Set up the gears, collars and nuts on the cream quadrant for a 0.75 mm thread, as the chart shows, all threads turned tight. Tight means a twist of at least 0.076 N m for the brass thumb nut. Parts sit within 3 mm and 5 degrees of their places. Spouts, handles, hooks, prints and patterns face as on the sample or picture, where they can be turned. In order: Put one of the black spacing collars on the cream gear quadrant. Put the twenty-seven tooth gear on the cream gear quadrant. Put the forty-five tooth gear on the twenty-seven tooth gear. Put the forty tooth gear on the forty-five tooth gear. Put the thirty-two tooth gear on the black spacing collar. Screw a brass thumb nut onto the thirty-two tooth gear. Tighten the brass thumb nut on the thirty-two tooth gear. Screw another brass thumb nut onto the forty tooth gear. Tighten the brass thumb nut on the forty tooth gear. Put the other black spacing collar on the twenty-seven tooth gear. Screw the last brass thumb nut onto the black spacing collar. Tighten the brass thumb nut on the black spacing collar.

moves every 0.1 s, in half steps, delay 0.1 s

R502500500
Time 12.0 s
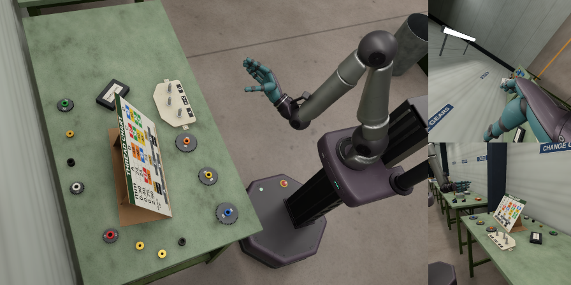C561 R567730441402483504506493600096t515488623i521606624m504606625r487607622l472604602e638661418

B502498500
B506492501
B512483502
R497500503 B519474504
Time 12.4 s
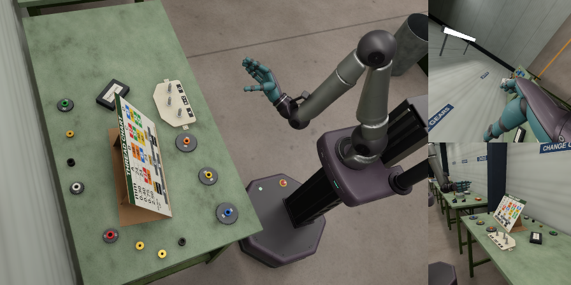C561 R564730442402483504505493600096t515488623i521606624m504606625r487607622l472604602e635661420

B525466505
B531459505
B534453506
B538449507
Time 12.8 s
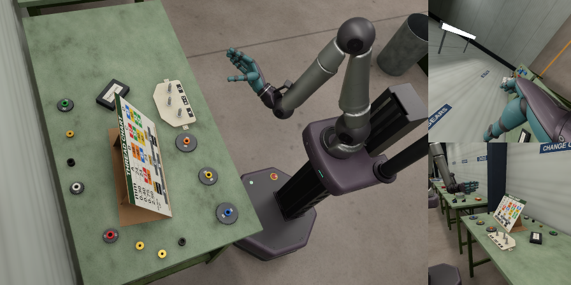C561 R547730453402483503504493600096t515488623i521606624m504606625r487607622l472604602e618661431

B540446507
B541444507
B541444508
B541445508
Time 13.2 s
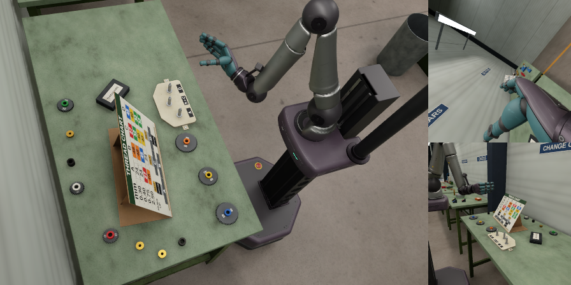C561 R522730467401483500502493600096t515488623i521606624m504606625r487607622l472604602e594661446

B540447507
B537450506
B533455506
B528461505
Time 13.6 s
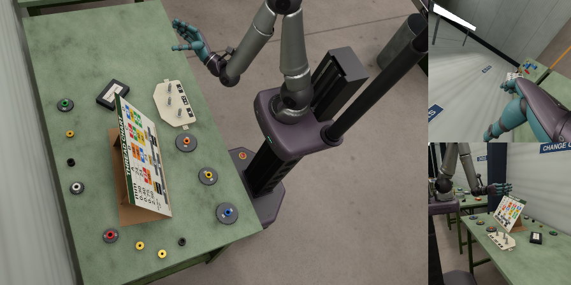C561 R498731479401483498500493600096t515488623i521606624m504606625r487607622l472604602e571661460

B523468504
B517476503
B511485502
B505494501
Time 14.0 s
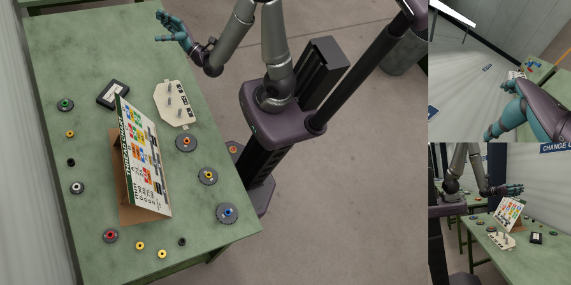C561 R487730485402483498499493600096t515488623i521606624m504606625r487607622l472604602e560660467

hold
hold
hold
hold
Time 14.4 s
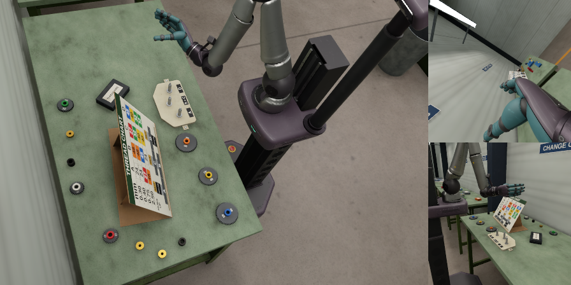C561 R487730485402483497499493600096t515488623i521606624m504606625r487607622l472604602e560661467

hold
hold
hold
E498507
E490529
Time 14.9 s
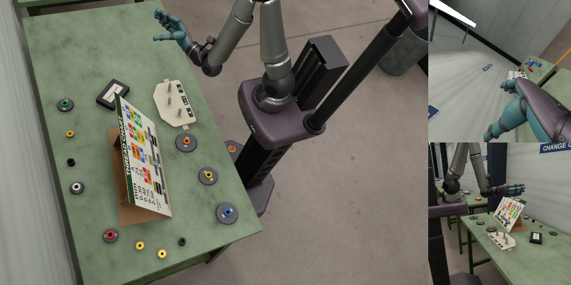C561 R487730485402483497499493600096t515488623i521606624m504606625r487607622l472604602e560661467

E481558
E474579
E474579
E481557
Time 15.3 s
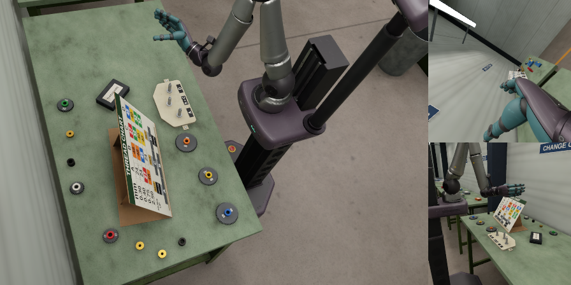C561 R487730485402483497499493600096t515488623i521606624m504606625r487607622l472604602e560661467

hold
hold
hold
hold
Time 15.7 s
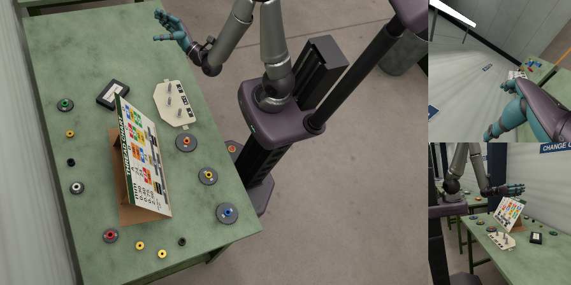C561 R487730485402483497499493600096t515488623i521606624m504606625r487607622l472604602e560661467

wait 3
Ri499500500m500495500r500499500
Ri497500500m500471496r500482501l500495503
Ri495500500m501447477r501452490l503467506
Rm502448460r502438461l507440489
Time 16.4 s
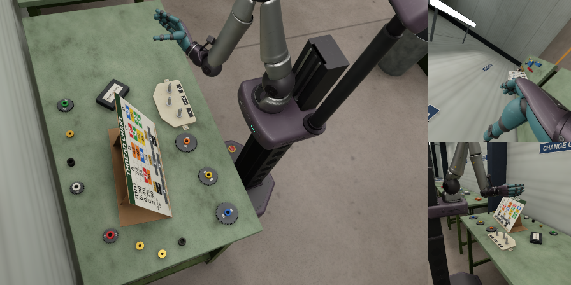C561 R487730485402483497499493600087t515488623i518605624m504574619r488583622l473593607e560661467

Ri497500500m502470456r502458450l507444460
Rr501484463l502472455
Rm500499489r501498481
Rm500500497l501500492
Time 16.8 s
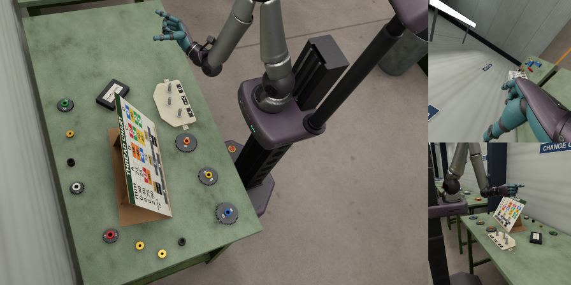C561 R487730485402483497499493600072t515488623i515605624m506544576r490540571l478539564e560661467

R500500498t500504501i500493501r500500495l501500496
R499498482503496496500t500512501i500484501
R495498457505488493500t500514501i500485501
R491496423510480488500t500513500i500487500
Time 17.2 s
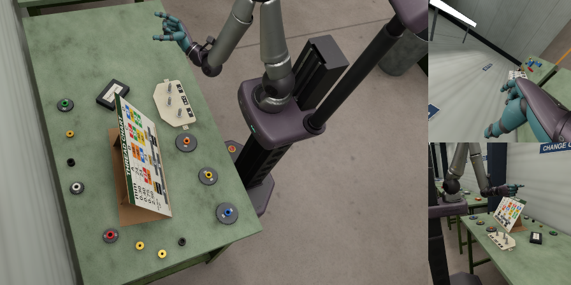C561 R487730482401484495497492600054t515499624i515591625m506544575r490540566l479539560e560660466

R485496394513472484500t500512500i500494500
R482496375517468483500t500506500i500495500
R482496365517466481500t500506500i500497500
R483498361518464479500i500496500l500500499
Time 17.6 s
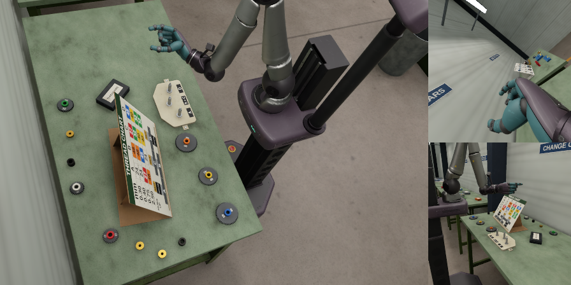C561 R484730463402495478479485597039t515509624i515583625m506544575r490540566l479539560e563657459

R487504360518464479500t500512499i500488499m500499497r500501498l500500498
R497512362518464479500t500502500i500497500m500499499r501500500l500500499
R505522363518464479500t500499500i500503500r500500501
R515532365518464479500m500500501l500500501
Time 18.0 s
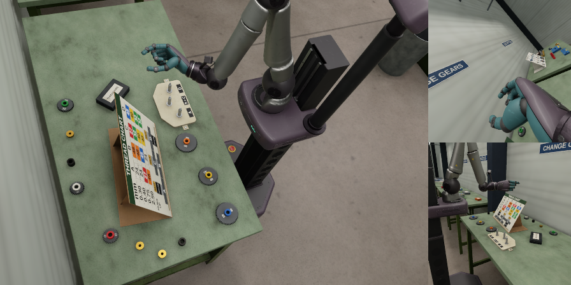C561 R482732440409509460459480589031t515514624i515578625m506543573r490540566l478539559e566655453

R520540368518466479500
R530548371517468481500
R535554376515468482500l501500500e458516483
R542560381515470482500e446522481
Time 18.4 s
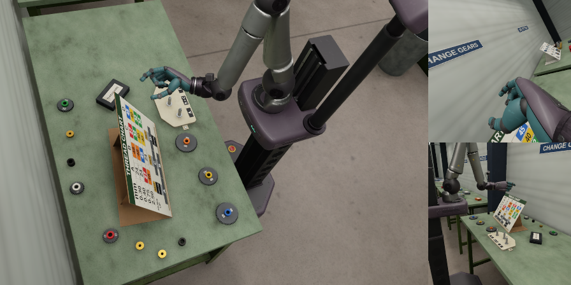C561 R487740417420524446441477577035t515513624i515581625m506543574r490540566l478539560e563656449

R546564384515470482500
R551568389515472484500
R553570389513472484500
R555572392513474484500
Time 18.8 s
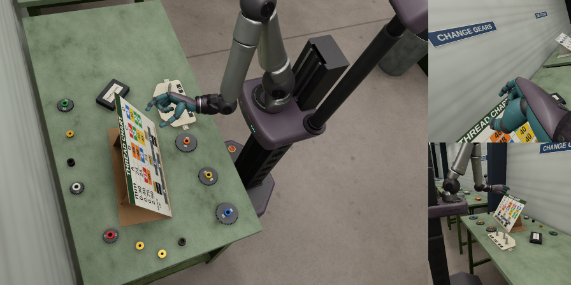C561 R495752398432536436427477565035t515512624i515581625m506543574r490540566l479539560e552661444

R555572392513474484500
R555572392513474484500
R555572390513474484500
R555572392513474484500
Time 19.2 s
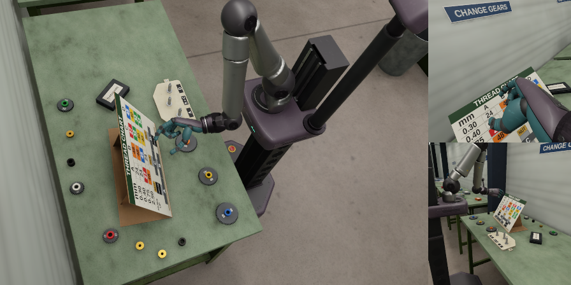C561 R504764380445546430417480552035t515512624i515581625m506543574r490540566l479539560e541669434

R555572392513474484500
R555572392513472484500e460556435
R555572390513472484500e465558433
R553572391513474484500
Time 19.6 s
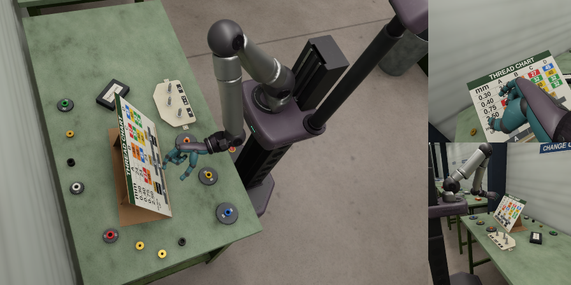C561 R513777361461556427409485538035t515512624i515581625m506543574r490540566l479539560e534678423

R553572391513474484500
R553572391513474484500
R552574393513472484500
R549576403513474484500
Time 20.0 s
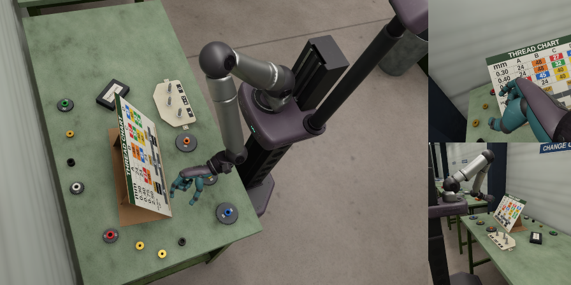C561 R522789343477564427403491523035t515512624i515581625m506543574r490540566l479539560e531687411

R541578416513474486500
R530582440510478488500
R518584463510482491500
R511580484507488493500
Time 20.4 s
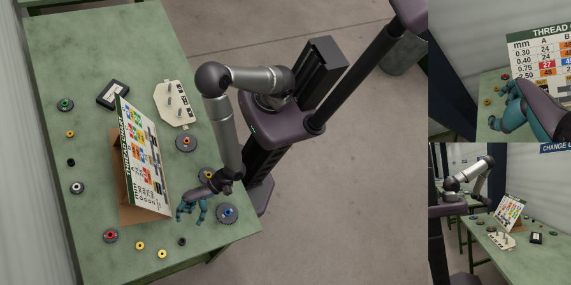C561 R528803331491570429401497510035t515512624i515581625m506543574r490540566l479539560e529697403

R505572495505490495500
R502548500
R500526502
R500508502500498498500
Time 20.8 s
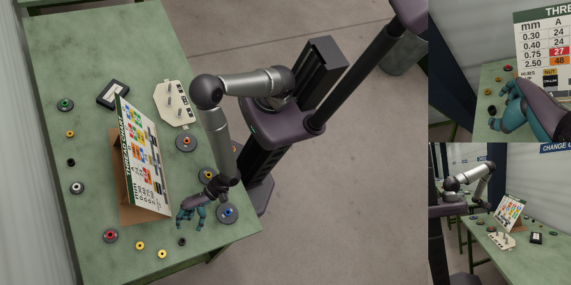C561 R529813330496572430400500505035t515512624i515581625m506543574r490540566l479539560e527704400

R502500502
hold
hold
R495514491t500505500i500495500
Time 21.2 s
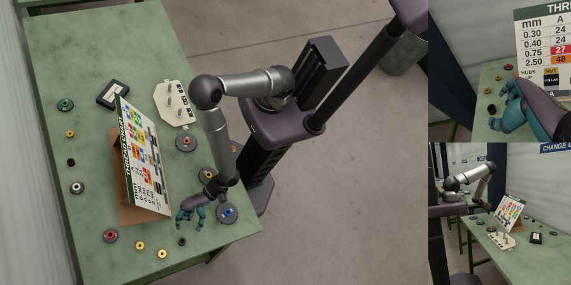C561 R529813330497572430400500505035t515512624i515581625m506543574r490540566l479539560e526704400

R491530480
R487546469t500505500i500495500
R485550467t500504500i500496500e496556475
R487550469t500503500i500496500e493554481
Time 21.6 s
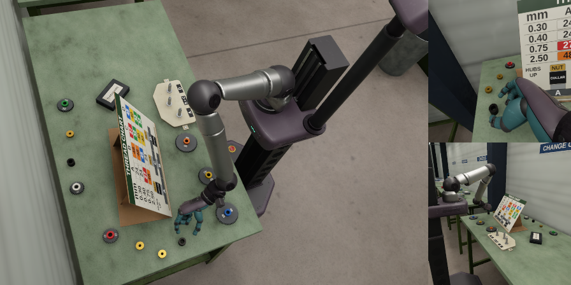C561 R527819325497572430400500505026t515518624i515575625m506543574r490540566l479539560e526710397

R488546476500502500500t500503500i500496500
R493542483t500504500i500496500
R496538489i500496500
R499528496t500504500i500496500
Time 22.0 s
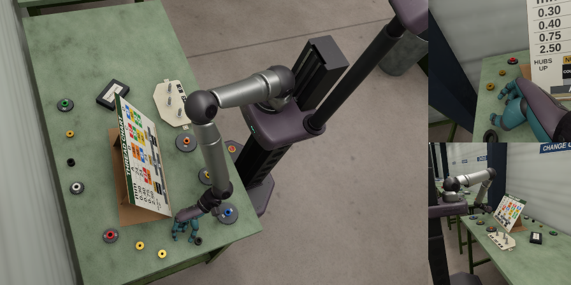C561 R525827322496572431400500506020t516522624i515571625m506543574r490540566l479539560e525718394

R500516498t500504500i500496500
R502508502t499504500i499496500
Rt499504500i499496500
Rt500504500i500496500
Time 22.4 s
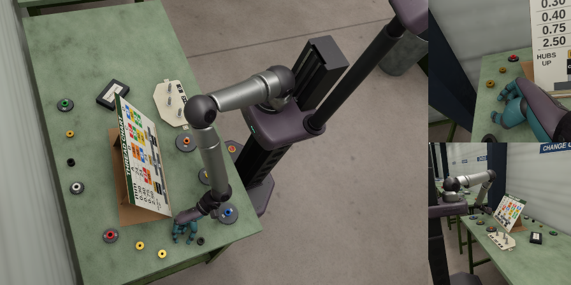C561 R525829321496572431400500506013t515526624i515566625m506543574r490540566l479539560e525720394

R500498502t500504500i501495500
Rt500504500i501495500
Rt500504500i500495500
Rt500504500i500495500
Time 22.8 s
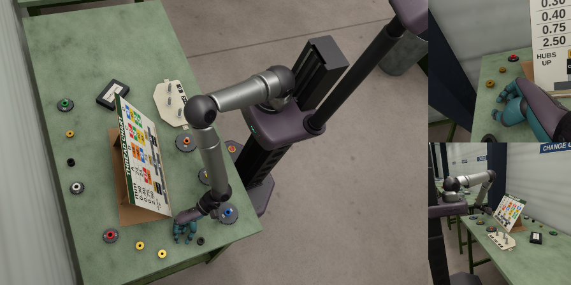C561 R525829321496572431400500506006t515531624i516560625m506543574r490540566l479539560e525720394

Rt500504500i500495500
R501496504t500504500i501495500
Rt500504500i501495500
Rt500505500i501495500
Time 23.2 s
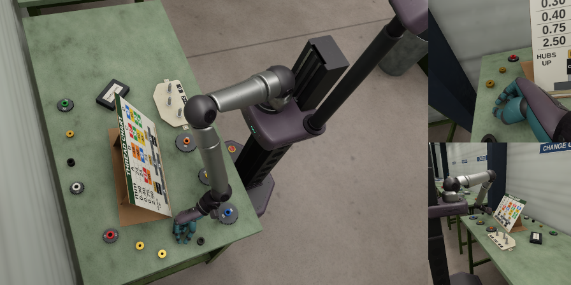C561 R525829321496572431400500506000t515536624i516555626m506543574r490540566l479539560e525720394

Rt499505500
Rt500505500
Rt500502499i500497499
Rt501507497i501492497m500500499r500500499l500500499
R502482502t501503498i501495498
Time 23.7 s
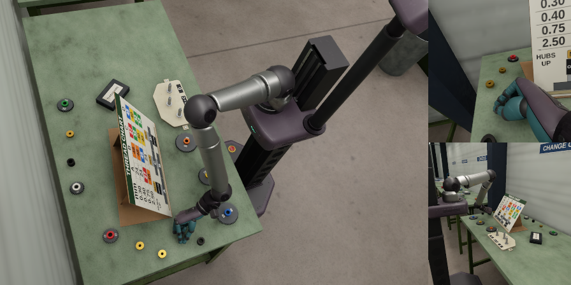C561 R525829321496572431400500506000t515540625i517552626m506543574r490540566l479539560e525720394

R502458502t500491501i499510502m500501500
R509436508500496500500t500477501i498525501m500500501l500500501
R520428514500490500500t500474501i498529500r500500501
R536440524500478500500t500481499
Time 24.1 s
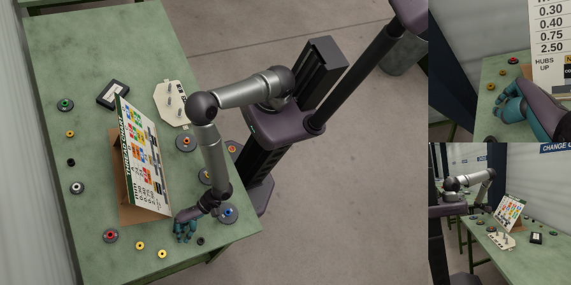C561 R525823322497572431400500505015t515526625i515567627m506544574r490540566l478539559e526712396

R555460538500466500500t500491499
R564480543500456500500
R566492543500452500500
R555504538500458500500
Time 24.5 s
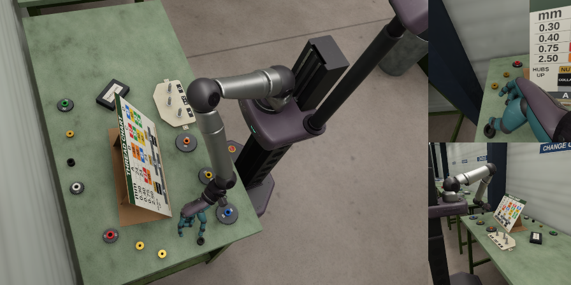C561 R534816327510572431401500486035t515512624i515582626m506543574r490540566l478539560e525706402

R546518530
R531524521498486500500
R518520513
hold
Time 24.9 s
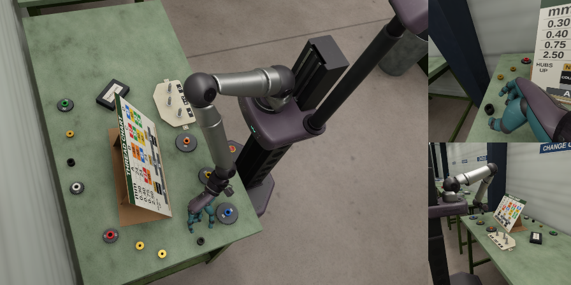C561 R542819331520572434404500471036t515512624i515582626m506543574r490540566l478539560e522709404

hold
hold
R501508482t500506500i500495500
R500518464
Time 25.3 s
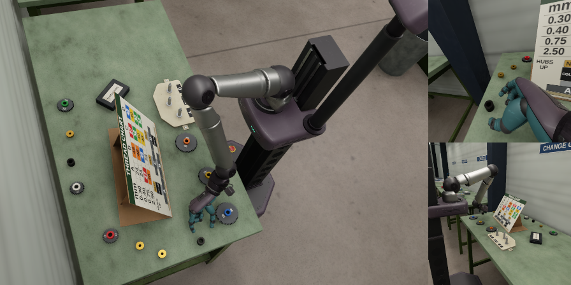C561 R542820332520572433404500471035t515512624i515581626m506543574r490540566l478539560e522710403

R500528451t500505500i500495500
R502532454t500504500i500494500
R502534466t500504500i500494500
R501534480i500493500
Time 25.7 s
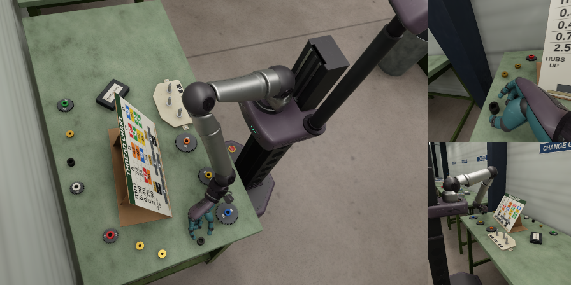C561 R542825324521572433404500471025t515519624i515574626m506543574r490540566l478539560e524715398

R499528492t500504500i500493500
R500518498t500504500i500493500
Rt500504500i500493500
Rt500504500i501493500
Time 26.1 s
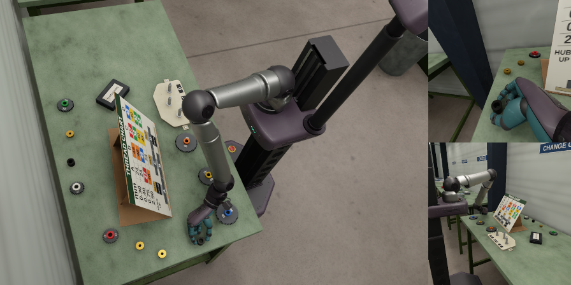C561 R542829322521572433404500471016t515523624i515566626m506543574r490540566l478539560e523719397

Rt500504500i501493500
Rt500503499i501495498
Rt500509498i501491497m500500498r500500498l501500498
Rt501515496i502486495m500500497r500500497
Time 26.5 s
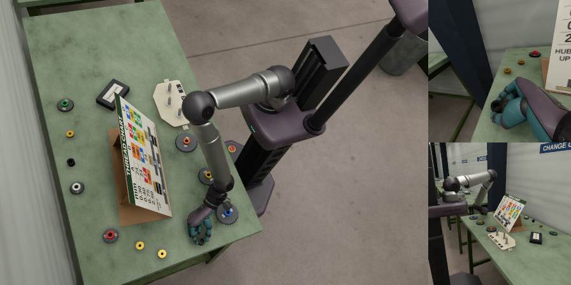C561 R542829322520572433404500471014t515524625i516562626m506543574r490540566l478539560e524719396

R502484502t501516496m500500497r500500497l501500497
R501460504i502485495m500500497r500500497
R494440521500506500500m500500497r500500497l501500497
R485436552500516500500m500500497r500500497
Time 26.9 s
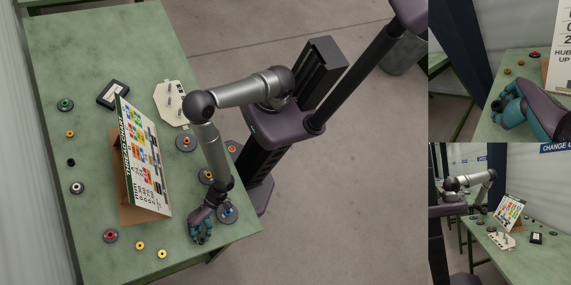C561 R542826322520572433404500471012t515525624i515562626m506544570r490540563l479539557e524715398

R475446587500528500500t502515496m500500497r500500497l500501498
R469464614500538500500m500500497r500501497l500500498
R464476628500544500500
R461482635500546500500m500500497r500501498l500501498
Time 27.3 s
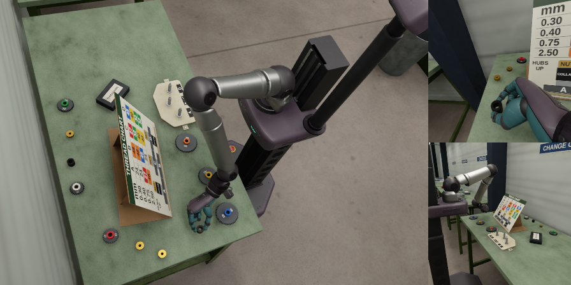C561 R537818336510572431401500486012t515525624i515562626m506544566r490540559l479539554e522708405

R461486637500546500500
R461486637500546500500
R463486638500546500500m500501498r500501498l500501499
R461486637500546502500
